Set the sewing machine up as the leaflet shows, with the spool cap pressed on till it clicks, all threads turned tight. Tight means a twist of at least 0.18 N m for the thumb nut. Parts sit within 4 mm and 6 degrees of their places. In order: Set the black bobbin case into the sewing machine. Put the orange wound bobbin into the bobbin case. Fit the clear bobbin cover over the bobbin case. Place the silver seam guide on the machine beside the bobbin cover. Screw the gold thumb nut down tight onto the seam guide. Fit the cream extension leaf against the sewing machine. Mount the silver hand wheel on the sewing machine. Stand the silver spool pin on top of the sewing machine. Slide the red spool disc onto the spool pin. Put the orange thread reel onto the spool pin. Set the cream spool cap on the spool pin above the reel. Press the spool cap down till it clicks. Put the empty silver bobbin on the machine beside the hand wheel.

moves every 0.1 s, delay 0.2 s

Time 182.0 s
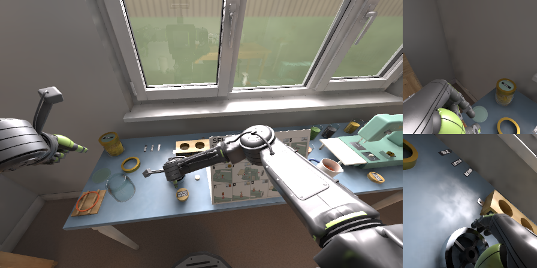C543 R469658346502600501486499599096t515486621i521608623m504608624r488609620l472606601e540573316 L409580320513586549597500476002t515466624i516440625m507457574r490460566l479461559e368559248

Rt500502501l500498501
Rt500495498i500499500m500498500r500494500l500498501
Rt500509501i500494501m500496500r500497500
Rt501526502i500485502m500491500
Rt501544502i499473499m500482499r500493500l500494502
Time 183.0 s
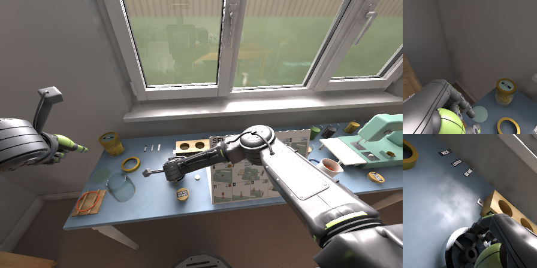C543 R469658346502600501486499599084t515496625i521595625m504596625r487589622l473588609e540573316 L409580320513586549597500476002t515466624i516440625m507457574r490460566l479461559e367559248

Rt501534502i499476500m500485500
Rt501532502i499477500m500486500
hold
Rt501534502
Rt501536501i499475499m501485499
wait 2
R501493499
R501486498
R502477498500500501500t499534501
R505470493499501502500
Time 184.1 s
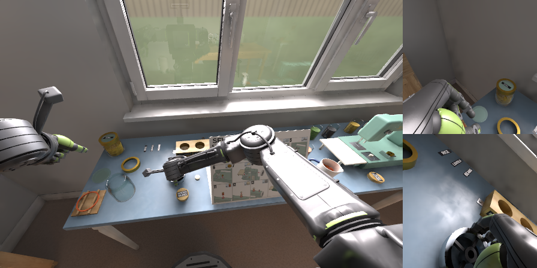C543 R469657346502600501486500599084t516496625i521594625m504596625r487588622l473587609e540572316 L409580320513586549597500476002t515466624i516440625m507457574r490460566l479461559e368559248

R512469484497503504500e519482505
R520473474494505507500e529482505
R524474469493506508500t499533502i500476500r501497500
R524475468493506508500
R523474468492505509500
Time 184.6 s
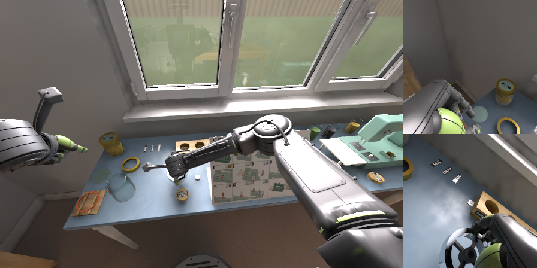C543 R474644339495600496490503599084t515496625i521594625m504596625r487588622l473587609e550564318 L409580319513586549597500476002t515466624i516440625m507457574r490460566l479461559e368559248

R524475468492506509500e533490497
R524474469492506508500t501537501i499475499
R524474472492506508500t501538501m500485499
R524474477492506509500t502538501
R524473482493505509500i499474499
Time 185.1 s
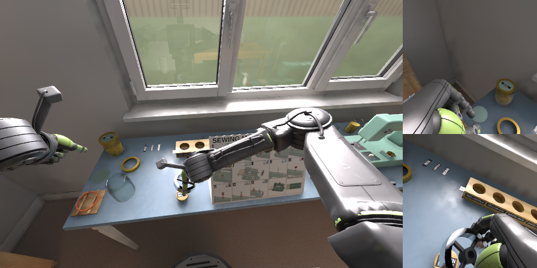C543 R485631321478596484500516599085t514495625i522594625m505596625r488589622l473587609e569559317 L409580320513586549597500475002t515466624i516440625m507457574r490460566l479461559e367558248

R524471489493505509500
R524470495493506509500t501536501i499475499e540487482 L501499499e500499500
R525470501493506509500e540486478 Le500498500
R525469507493506509500
R525468513493506509500t501535501
